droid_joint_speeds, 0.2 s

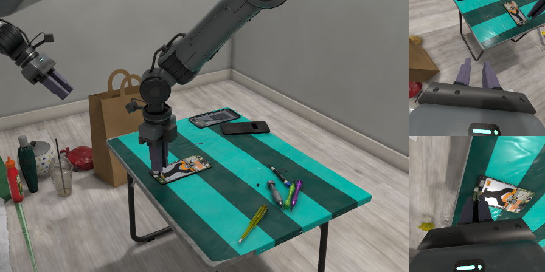R joints -25 79 -48 128 -24 -46 -148, 97 -339 48, 0 0 -100, 93 -38 0, 13. L joints 44 41 -87 113 -34 -16 -134, 319 -20 137, 3 -69 -72, -100 -4 0, 29. Torso joints 159. Base. Camera -843 -553 637, 88 10 -47, 11 -99 0

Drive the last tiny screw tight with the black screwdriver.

[-0.04, -0.01, 0.05, -0.01, -0.01, 0.01, 0.68, 1.00, 0.00, 0.00, 0.00, 0.00, 0.00, 0.00, 0.00, 0.69, -0.001, 0.000, 0.000, 0.00]
